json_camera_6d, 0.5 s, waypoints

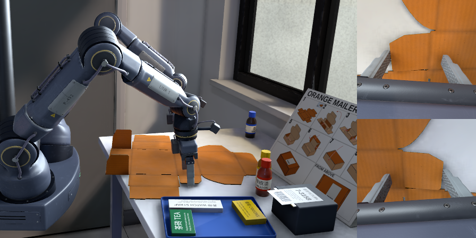R 29 166 1260, 5 93 36, 14 35 -92, 91. L 8 90 1525, 6 98 20, 0 20 -98, 91. Base. Camera 1328, 5 -96 -28
{"right": {"position": [0.029, 0.166, 1.260], "rotation": [0.988, -0.098, 0.116, 0.144, 0.354, -0.924], "gripper": 0.091}, "left": {"position": [0.008, 0.090, 1.525], "rotation": [0.998, -0.058, -0.012, 0.000, 0.203, -0.979], "gripper": 0.091}, "base": [0.000, 0.000, 0.000]}

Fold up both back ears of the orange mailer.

{"right": {"position": [0.027, 0.117, 1.268], "rotation": [0.962, -0.272, -0.028, 0.136, 0.565, -0.813], "gripper": 0.090}, "left": {"position": [0.010, 0.054, 1.492], "rotation": [0.958, -0.285, 0.012, 0.001, -0.037, -0.999], "gripper": 0.090}, "base": [0.000, 0.000, 0.000]}
